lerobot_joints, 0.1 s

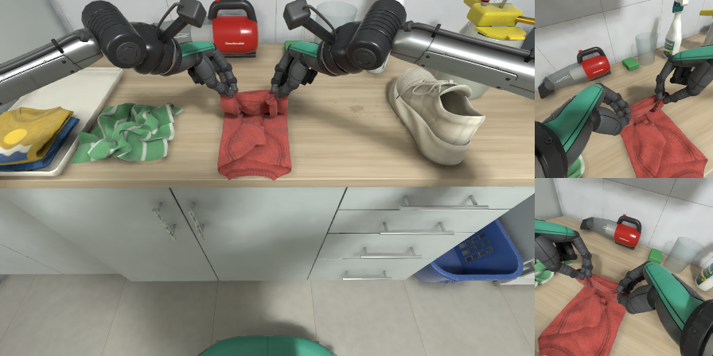R joints 89 44 -84 103 60 -47 69, 580 -23 988, 4 45 -89, 99 12 10, 0, tips 16 43 122, 23 56 124, 6 55 124, -10 43 56, -22 42 51. L joints 78 51 -71 105 63 -49 59, 579 78 990, 4 -47 -88, -99 11 -10, 0, tips 17 -45 122, 23 -57 125, 6 -53 123, -10 -43 56, -22 -42 51. Torso joints 249. Base. Head 0 46. Camera 131 0 1293, 60 0 -80, 0 -100 0
{"right_j1.pos": 88.8, "right_j2.pos": 43.7, "right_j3.pos": -84.0, "right_j4.pos": 102.6, "right_j5.pos": 59.6, "right_j6.pos": -47.4, "right_j7.pos": 69.1, "right_grip.pos": 0, "right_thumb_x.pos": 15.9, "right_thumb_y.pos": 42.7, "right_thumb_z.pos": 122.3, "right_index_x.pos": 23.3, "right_index_y.pos": 55.7, "right_index_z.pos": 124.4, "right_middle_x.pos": 6.5, "right_middle_y.pos": 55.5, "right_middle_z.pos": 123.9, "right_ring_x.pos": -10.0, "right_ring_y.pos": 42.8, "right_ring_z.pos": 56.0, "right_little_x.pos": -21.7, "right_little_y.pos": 41.6, "right_little_z.pos": 51.0, "left_j1.pos": 78.5, "left_j2.pos": 50.8, "left_j3.pos": -71.4, "left_j4.pos": 104.7, "left_j5.pos": 63.3, "left_j6.pos": -49.4, "left_j7.pos": 58.6, "left_grip.pos": 0, "left_thumb_x.pos": 16.7, "left_thumb_y.pos": -44.6, "left_thumb_z.pos": 121.8, "left_index_x.pos": 23.2, "left_index_y.pos": -56.7, "left_index_z.pos": 125.0, "left_middle_x.pos": 5.9, "left_middle_y.pos": -53.1, "left_middle_z.pos": 123.2, "left_ring_x.pos": -9.9, "left_ring_y.pos": -42.9, "left_ring_z.pos": 55.5, "left_little_x.pos": -21.9, "left_little_y.pos": -41.8, "left_little_z.pos": 50.6, "t1.pos": 249.1, "forward.pos": 0.0, "left.pos": 0.0, "turn_left.pos": 0.0, "pan.pos": 0.1, "tilt.pos": 45.9}

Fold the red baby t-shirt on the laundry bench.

{"right_j1.pos": 88.2, "right_j2.pos": 44.3, "right_j3.pos": -84.1, "right_j4.pos": 103.9, "right_j5.pos": 57.4, "right_j6.pos": -47.0, "right_j7.pos": 70.4, "right_grip.pos": 0, "right_thumb_x.pos": 15.9, "right_thumb_y.pos": 46.0, "right_thumb_z.pos": 121.2, "right_index_x.pos": 22.8, "right_index_y.pos": 53.6, "right_index_z.pos": 123.6, "right_middle_x.pos": 6.3, "right_middle_y.pos": 53.1, "right_middle_z.pos": 122.9, "right_ring_x.pos": -10.3, "right_ring_y.pos": 42.3, "right_ring_z.pos": 56.3, "right_little_x.pos": -21.4, "right_little_y.pos": 41.6, "right_little_z.pos": 51.0, "left_j1.pos": 77.7, "left_j2.pos": 51.7, "left_j3.pos": -71.4, "left_j4.pos": 106.2, "left_j5.pos": 61.4, "left_j6.pos": -48.6, "left_j7.pos": 59.8, "left_grip.pos": 0, "left_thumb_x.pos": 17.3, "left_thumb_y.pos": -57.1, "left_thumb_z.pos": 116.5, "left_index_x.pos": 21.4, "left_index_y.pos": -46.6, "left_index_z.pos": 121.0, "left_middle_x.pos": 5.8, "left_middle_y.pos": -48.3, "left_middle_z.pos": 120.4, "left_ring_x.pos": -10.1, "left_ring_y.pos": -42.9, "left_ring_z.pos": 55.7, "left_little_x.pos": -21.3, "left_little_y.pos": -41.2, "left_little_z.pos": 51.2, "t1.pos": 249.2, "forward.pos": -0.1, "left.pos": 0.0, "turn_left.pos": 0.0, "pan.pos": 0.1, "tilt.pos": 45.9}
